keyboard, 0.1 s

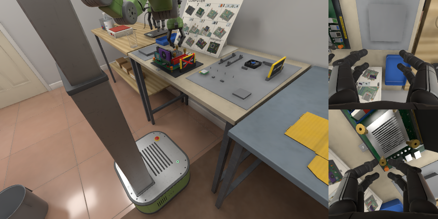R 34 320 949, 0 100 0, -100 0 -7, 20, tips 19 -18 147, 18 18 147, -18 18 147, -18 -18 147. L -82 250 1112, 0 100 0, -56 0 83, 72, tips 18 44 147, 18 -44 147, -18 -44 147, -18 44 147. Base. Camera 1193, -9 66 74, 99 13 0

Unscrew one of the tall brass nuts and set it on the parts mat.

R> d4 s1 e13
